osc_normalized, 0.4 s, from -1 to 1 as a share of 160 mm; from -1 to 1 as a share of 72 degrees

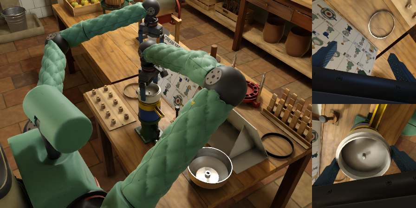R 556 256 271, 0 0 -100, -87 -49 0, 104. L 732 515 322, 0 0 -100, -45 89 0, 110. Base. Camera -12 -659 1112, 42 64 -65, 84 -55 0

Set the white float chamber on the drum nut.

[-0.003, -0.001, -0.099, 0.000, 0.000, 0.000, -0.72, 0.000, 0.000, 0.000, 0.000, 0.000, 0.000, -1.00, 0.000, 0.000, 0.000]
